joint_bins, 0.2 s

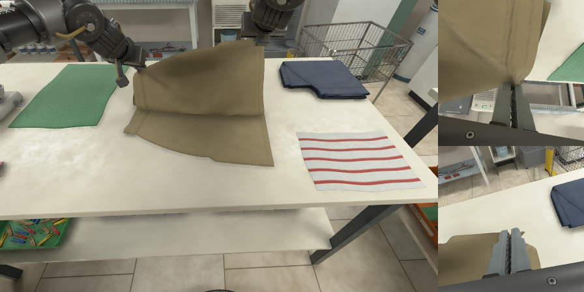R joints 124 14 -124 80 -53 -16 -18, 771 -177 1109, 81 -9 -58, -10 -99 1, 4. L joints 105 21 -106 67 -51 -13 122, 805 201 1017, 71 -7 -70, 19 98 10, 4. Torso joints 656. Base. Head -5 48. Camera 129 -7 1351, 67 -6 -74, -9 -100 0

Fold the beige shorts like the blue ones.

129 128 129 125 130 128 126 13 128 127 129 123 132 129 125 13 128 128 128 128 128 128
